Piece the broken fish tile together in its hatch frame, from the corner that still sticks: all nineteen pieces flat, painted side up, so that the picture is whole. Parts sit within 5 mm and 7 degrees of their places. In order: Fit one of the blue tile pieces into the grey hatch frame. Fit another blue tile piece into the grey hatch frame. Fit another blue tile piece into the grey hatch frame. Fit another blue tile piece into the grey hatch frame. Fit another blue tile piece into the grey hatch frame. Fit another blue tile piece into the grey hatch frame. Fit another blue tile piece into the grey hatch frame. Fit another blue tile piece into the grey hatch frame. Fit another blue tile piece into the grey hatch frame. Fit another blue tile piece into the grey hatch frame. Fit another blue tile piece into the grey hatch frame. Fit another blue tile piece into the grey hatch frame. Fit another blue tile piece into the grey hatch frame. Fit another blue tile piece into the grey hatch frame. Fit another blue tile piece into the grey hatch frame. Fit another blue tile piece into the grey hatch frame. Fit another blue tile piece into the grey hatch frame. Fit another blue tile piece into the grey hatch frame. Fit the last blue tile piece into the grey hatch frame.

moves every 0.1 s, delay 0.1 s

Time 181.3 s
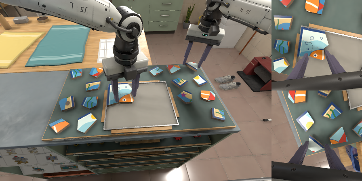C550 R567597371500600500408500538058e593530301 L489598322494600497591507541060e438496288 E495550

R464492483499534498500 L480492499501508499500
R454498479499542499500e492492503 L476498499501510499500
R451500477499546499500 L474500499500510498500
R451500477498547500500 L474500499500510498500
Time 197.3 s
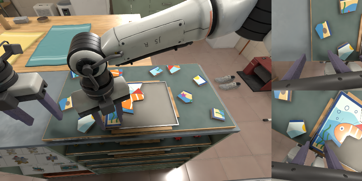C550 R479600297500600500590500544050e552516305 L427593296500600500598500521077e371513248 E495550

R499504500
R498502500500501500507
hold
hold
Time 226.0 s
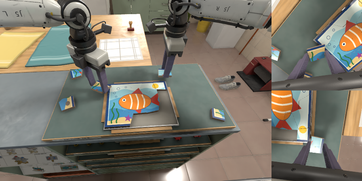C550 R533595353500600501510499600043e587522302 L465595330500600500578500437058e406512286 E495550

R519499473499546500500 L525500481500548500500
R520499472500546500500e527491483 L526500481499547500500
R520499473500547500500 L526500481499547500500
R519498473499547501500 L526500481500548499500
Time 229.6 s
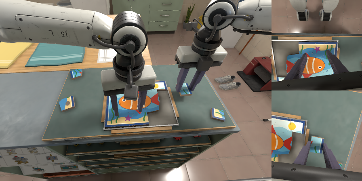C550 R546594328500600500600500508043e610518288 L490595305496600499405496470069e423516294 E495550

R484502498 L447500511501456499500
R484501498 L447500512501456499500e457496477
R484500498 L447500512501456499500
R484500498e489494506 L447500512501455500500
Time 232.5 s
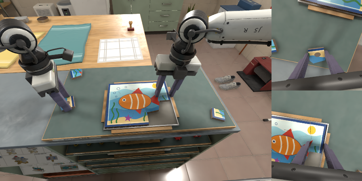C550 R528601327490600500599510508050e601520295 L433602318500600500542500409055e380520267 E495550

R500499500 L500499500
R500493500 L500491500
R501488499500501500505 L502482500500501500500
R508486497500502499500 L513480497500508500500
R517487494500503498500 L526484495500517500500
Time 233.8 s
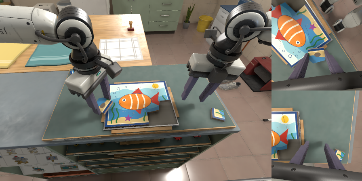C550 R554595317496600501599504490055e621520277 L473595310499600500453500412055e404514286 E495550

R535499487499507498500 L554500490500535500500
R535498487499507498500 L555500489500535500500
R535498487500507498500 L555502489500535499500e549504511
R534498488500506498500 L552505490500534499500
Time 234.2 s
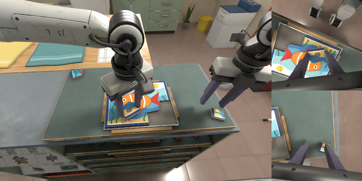C550 R570594312498600500598502479055e629525264 L497595305499600500415499448055e425516294 E495550

R528498489499505498500 L543506492500528499500
R521498492499504499500 L533505494500521499500
R511499496 L517503497501511499500
L505500499
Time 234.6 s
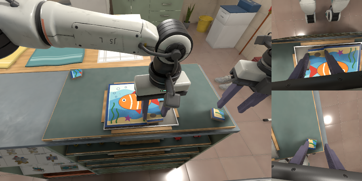C550 R582594307500600500596501472055e634529252 L517597301500600499401500489055e443519296 E495550

L500499501500500500500
L499500501500500500500
hold
L500500500
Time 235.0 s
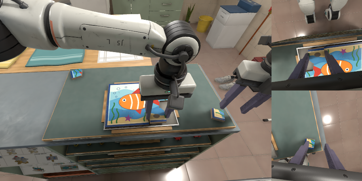C550 R583593307500600500596500471055e634530252 L518597301500600500400500492055e444519296 E495550

L500500500
L500504500
L500509500500499500500
L500507501
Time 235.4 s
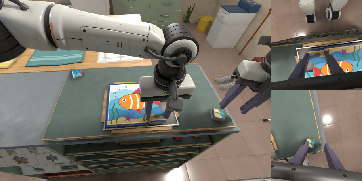C550 R583593307500600500596500471055e634530252 L518599301500600500400500491055e444520296 E495550

L499503502
L499502501500500504500
L499503500499500507500
L500503500499500505500
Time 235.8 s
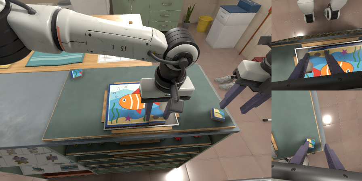C550 R583593307500600500596500471055e635530252 L518601302496600500401496491055e446521297 E495550

L498502500500500502507
hold
hold
hold
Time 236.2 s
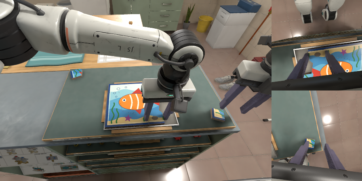C550 R583593307500600500596500471055e634530252 L517601302493600499401493491062e449521296 E495550

L501499500
L500494499
L498488501
R499500500 L488485508500499499500
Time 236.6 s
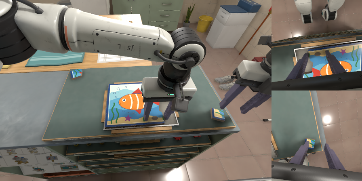C550 R583593307500600500596500471055e634530252 L517599302493600499401493491062e448520296 E495550

R498501500 L476486516500498499500
R496502500 L463492524500497499500
R496503500 L455498529500497499500
R496503500 L451500532500496499500
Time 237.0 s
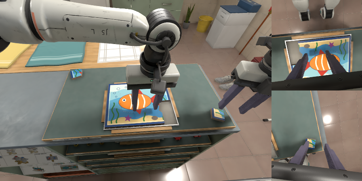C550 R582594307500600500596500471055e634529252 L505595310495600500401495488062e438518296 E495550

R496502500 L450500532500496499500
R496501499 L450500532500496500500
R496500499 L450500532500496500500e468500491
R496500500 L450500533500496499500
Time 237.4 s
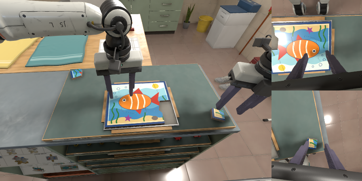C550 R580595306500600500596500471055e634529254 L483595324496600499402496482062e420520294 E495550

R496500500 L451499533501496499500
R495500500 L450500532501496500500
R495500500 L450500532500496500500
R496500500 L450500532500496499500
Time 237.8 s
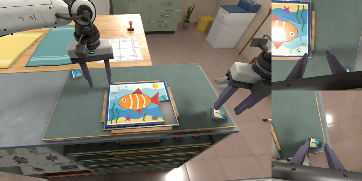C550 R578595306500600500596500471055e633529255 L461595338498600499403498476062e407521290 E495550

R496501500 L450501532501496499500
R496504499 L451504533501497500500
R496507499e499497502 L453507532501497500500
R497509500 L460509526501497500500
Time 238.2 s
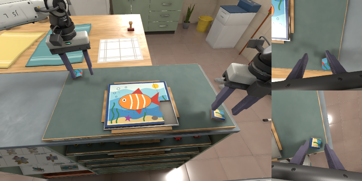C550 R576596306500600500596500471055e633528256 L439596353500600499404500471062e403524288 E495550

R498508500 L470508520501497500500
R499506499 L485505511
L496502504
hold
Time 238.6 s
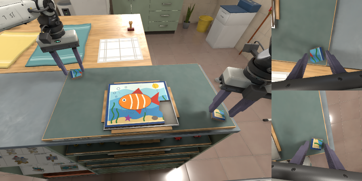C550 R575599306500600500596500471055e632528257 L429599359501600499405501468062e404528289 E495550

hold
hold
hold
R499504500500501500500 L501504500
R499508500 L502508499
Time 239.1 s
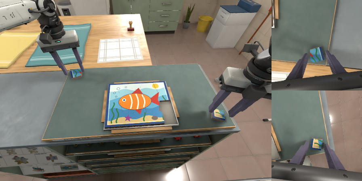C550 R575599306500600500596500471055e632528257 L429599360500600500405500468062e404528289 E495550

R499509500 L501509499
R500507500 L500507500
R500504500 L500505500
R500502500500500500484 L501502500500500500486
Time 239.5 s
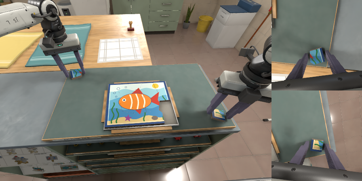C550 R575602306500600500596500471055e632528258 L429602359500600500405500468062e404529289 E495550

hold
hold
hold
hold
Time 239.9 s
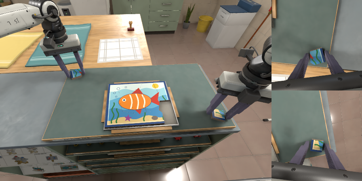C550 R575603306500600500596500471055e632528258 L429603359500600500405500468050e404529289 E495550

hold
hold
hold
hold
hold
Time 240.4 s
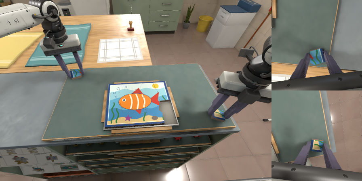C550 R575603306500600500596500471041e632528258 L429603359500600500405500468050e404529289 E495550

R500498500 L500498500
R500490500 L500490500
R500482501 L502482499500498500500
R500482504 L513482494500490500500
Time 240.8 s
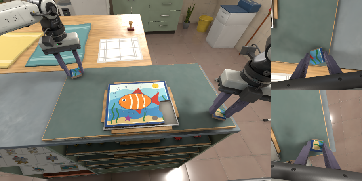C550 R575600306500600500596500471041e632528258 L429600359500600500406500467050e404528289 E495550

R499486508 L527486488500479500500e501485498
R499492512 L541492482500468500500e504488501
R500497516 L551497477500460500500e508491503
R499500518 L556500475500456500500
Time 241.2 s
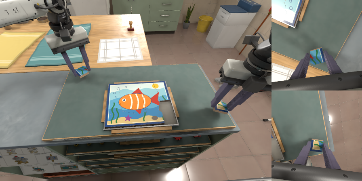C550 R575595310500600500596500471041e631526260 L443595353500600500424500435050e404523289 E495550

R499501517 L557500475500455500500
R499500517 L557500475500454499500
R499500517 L556500475500454499500
R499500517e493494511 L556500475500455499500
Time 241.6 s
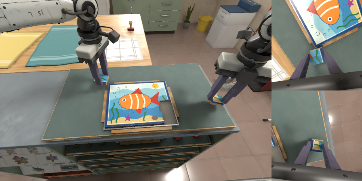C550 R574595318500600499596500471041e629524265 L468595342499600500482500402050e412520291 E495550

R499500517e493492510 L556500475500455499500
R499499517e493495510 L556500475500455499500e536489506
R499499517 L557500475500455499500
R499499517 L556500475500455499500
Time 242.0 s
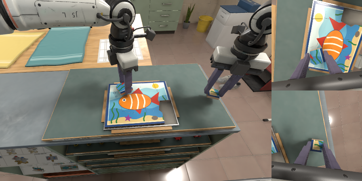C550 R574595325500600499596500471041e625522270 L493595331499600500548500412050e426516294 E495550

R499498517 L556500476500455499500
R499497517 L556502475501455499500
R499497517 L555504476501456499500
R499498514 L545505480500463500500
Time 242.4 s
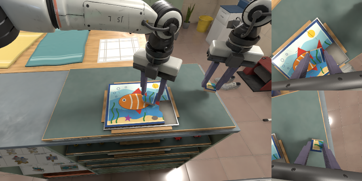C550 R574594333500600499596500471041e622521275 L517595320500600500592500461050e446513295 E495550

R500499510 L533505485500473500500
R500499505 L518503492500486499500
L506501498500495499500
R499499500501500500500
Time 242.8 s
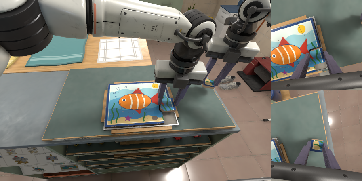C550 R573593337500600500596500471041e620521278 L529597315499600500600501494050e460514292 E495550

hold
hold
hold
Le497505502
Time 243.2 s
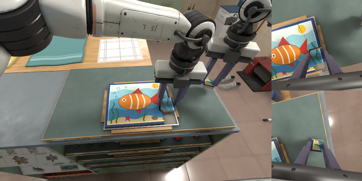C550 R573593337500600500596500471041e620521278 L529597315500600500600500495050e460514292 E495550

Le494515505
Le495523507
Le495523506
L500504500e498519504
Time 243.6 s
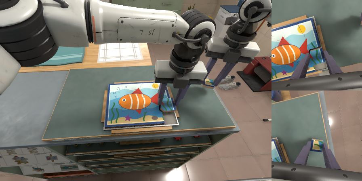C550 R573593337500600500596500471041e620521277 L529597315500600500600500495050e458520294 E495550

L501509499e499514502
L498507500
L496503501
L496502501501500503500
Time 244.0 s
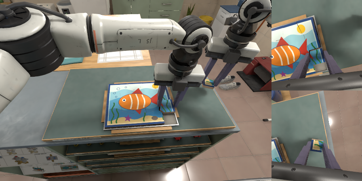C550 R573593337500600500596500471041e620521278 L529600315500600500600500495050e457526296 E495550

L499503500501500507500
L501503500500500506500
L500502500500500503507
hold
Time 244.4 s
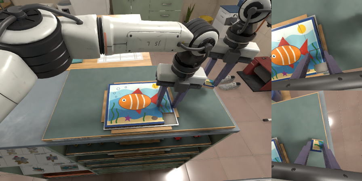C550 R573593337500600500596500471041e620521278 L528601315493600500600507495050e461526294 E495550

hold
hold
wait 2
L500499500
L500494500
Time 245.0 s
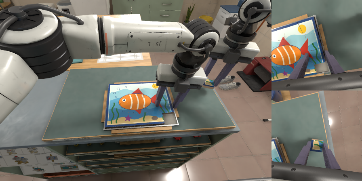C550 R573593337500600500596500471041e620521278 L528601315492600501600508495057e462526294 E495550

L499488500500500499540
R496500497500494500500 L488486498500500499540
R490501492500487500500 L473486496500500499540
R484501487500480500500 L457489493499500499540
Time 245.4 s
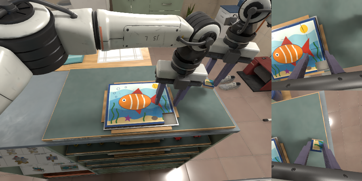C550 R573593336500600500597500474041e620521278 L526597315493600501600507495057e458523295 E495550

R480502484500475500500 L446492491499500499540
R478502482500473500500 L442491490499500500540
R478502482499472500500 L441489490499500500531
R479502482499472500500e496497504 L441487490
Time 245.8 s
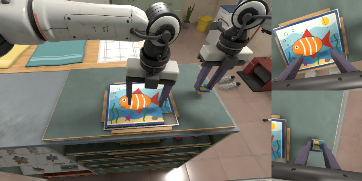C550 R565594330500600501600500509041e620521278 L505593311495600501600505495097e435519296 E495550

R478502482500472500500e496497504 L440487490499500499500
R478500482500472500500e495497505 L440487489
R478500482499472500500e495498506 L441487490499500500500
R478500482499472500500e492497508 L441487490499500500500
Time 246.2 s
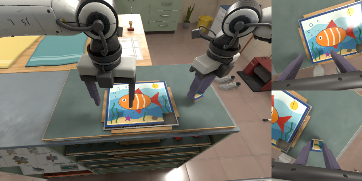C550 R555595322500600501587499550041e618520280 L479587307497600501600503495097e408517289 E495550

R479500482500472500500 L441488490
R479500482500473501500 L440488490499500500500
R479500482500473501500 L440487490
R478500482499472500500 L441487490499500500500
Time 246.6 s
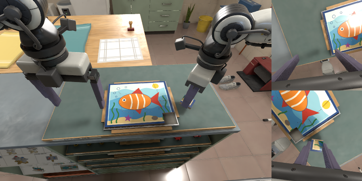C550 R546595314500600501558500581041e614519284 L453581303498600501600502495128e385518273 E495550

R478500482499472500500 L441487490499500500500
R478502482500472500500e486496511 L440487490499500500500
R479505483500473500500e486495511 L441487491499500500500
R483505485500477500500e487499510 L450489492
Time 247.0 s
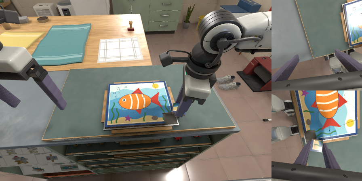C550 R536595306500600500519500598041e609518288 L427576298500600500600500494128e370522252 E495550

R487505489500483501500 L463492494
R493504494499491501500 L479496497500500501500
R498502498499497500500
hold
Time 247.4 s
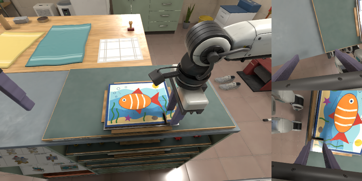C550 R530597301500600500492500600041e604518292 L411572296500600500600500494128e365525240 E495550

hold
R500504500
R499508501
R498507502
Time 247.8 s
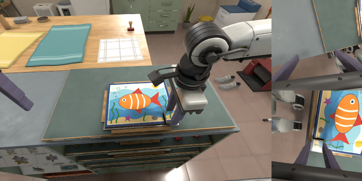C550 R530598301500600500492500600041e604518292 L411572296500600500600500494128e365525240 E495550

R497503503501501500500
R498502502506500501500
R500503500510500501500
R501503499507500501500 L500499500
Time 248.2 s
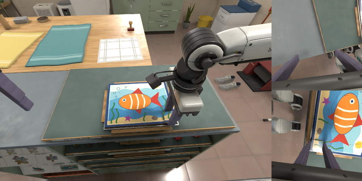C550 R529600302499600503492497600041e603519293 L411572296500600500600500494128e365525240 E495550

R500501500502500500507
hold
hold
hold
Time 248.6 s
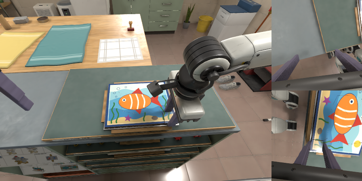C550 R529601302499600510492490599048e604519293 L411572296500600500600500494128e365525240 E495550

hold
R500494500
R502488500500500500540
R512485502499500500540
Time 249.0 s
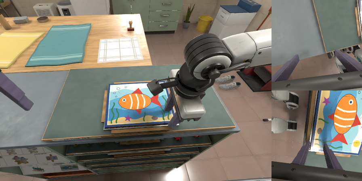C550 R529599302499600510492490599058e604519292 L411572296500600500600500494128e365525240 E495550

R524484504498500500540
R538479506497500500540
R547474508496500499500e537498463
R551472509496500499500
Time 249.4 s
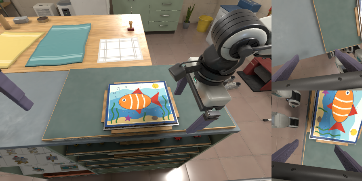C550 R542591304499600506492494599128e614518284 L411572296500600500600500494128e365525240 E495550

R552471509497500499500
R552471509497500499500
R550473508497500499500
R542477507
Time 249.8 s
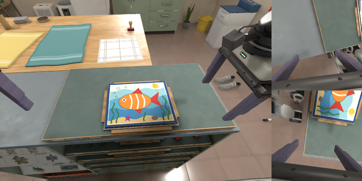C550 R564578308499600502492498600128e627520267 L411572296500600500600500494128e365525240 E495550

R532483505
R518491503
hold
hold
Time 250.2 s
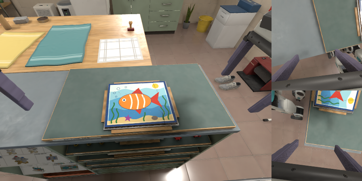C550 R576572309499600501492499600128e631522260 L411572296500600500600500494128e365525240 E495550

R500500501499500499500
R500500500
hold
hold
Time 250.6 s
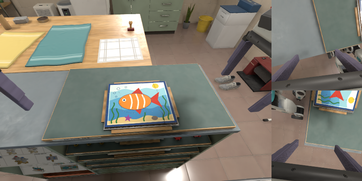C550 R576572309500600500492500600128e630522261 L411572296500600500600500494128e365525240 E495550

hold
hold
hold
hold
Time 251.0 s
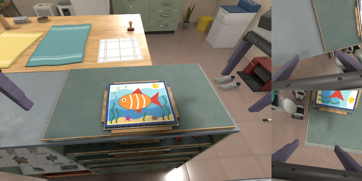C550 R576572309500600500492500600128e630522261 L411572296500600500600500494128e365525240 E495550

hold
hold
hold
hold
